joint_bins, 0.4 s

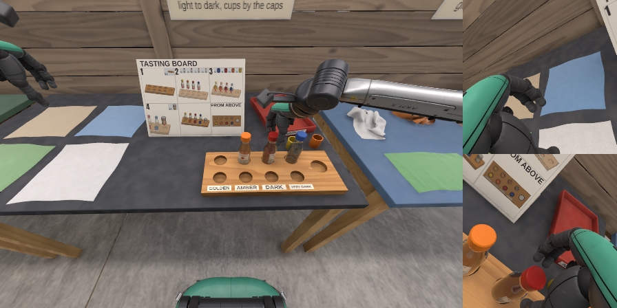R joints 108 55 -96 119 -117 68 -118, 520 -135 141, 0 0 -100, 99 14 0, 50, tips 15 14 124, 24 79 125, 6 79 126, -10 40 66, -21 39 59. L joints 13 105 10 109 73 -65 52, 522 456 277, 17 7 -98, -89 -42 -18, 56, tips 15 -11 124, 24 -82 125, 6 -82 125, -10 -41 66, -21 -39 60. Torso joints 220. Base. Head 0 38. Camera 152 0 449, 68 0 -73, 0 -100 0

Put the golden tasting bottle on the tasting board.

139 127 139 124 146 140 119 134 128 128 128 128 128 128 128 128 128 128 128 128 128 128 128 128 128 128 128 128 128 128 147 128 128 128 128 128 128 128 128 128 128 128 128 128 128 128 128 128 128 128 128 128
